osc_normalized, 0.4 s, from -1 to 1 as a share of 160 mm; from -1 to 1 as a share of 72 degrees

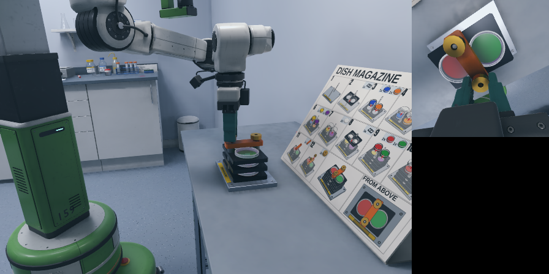R 630 83 114, 0 0 -100, 32 -95 0, 27. Base. Camera 922 -524 333, -49 81 -31, 86 50 -4

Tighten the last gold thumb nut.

[-0.001, 0.001, -0.002, 0.000, 0.000, -0.700, 0.64, 0.000, 0.000, 0.000]
